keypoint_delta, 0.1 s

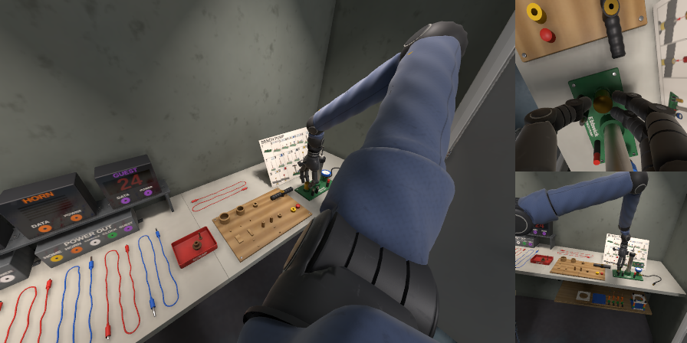R 288 636 845, 1 100 1, -29 -1 96, 32, tips 0 -27 176, 15 28 178, -15 27 178. Base. Head -57 33. Camera 701, 0 55 83, 100 0 0

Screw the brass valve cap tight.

R501499501523501507477501492t500499500i500500500m500501500 B500500500
